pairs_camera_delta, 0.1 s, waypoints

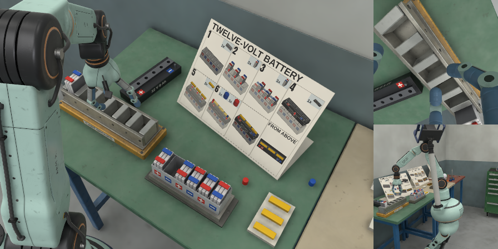R -218 -70 1005, 1 60 80, -99 -13 11, 71, tips 0 -81 146, 22 13 147, -22 12 147. Base. Camera 938, 1 -59 -80

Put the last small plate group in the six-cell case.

position x=-26 y=-15 z=+10 rotation rx=+0.6 ry=-7.5 rz=-9.2 grip=+1 index index_x=+0 index_y=+0 index_z=+0 middle middle_x=+0 middle_y=+0 middle_z=+1 | base forward=+0 left=+0 turn_left=+0.0
